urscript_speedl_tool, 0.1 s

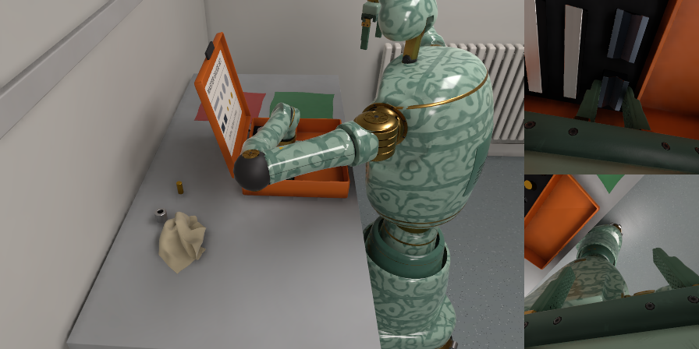R 340 495 1305, 0 100 0, 56 0 83, 110. L 49 814 1009, 0 100 0, 100 0 -8, 30. Base. Camera 861, -2 62 78, 100 2 0

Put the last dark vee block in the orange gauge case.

speedl(in_tool([0.000, 0.000, 0.000, 0.00, 0.00, 0.00]), a=5) # right
rq_move(0) # right
speedl(in_tool([0.001, -0.003, 0.008, 0.00, 0.00, 0.04]), a=5) # left
rq_move(163) # left
set_base([0.000, 0.000, 0.00])
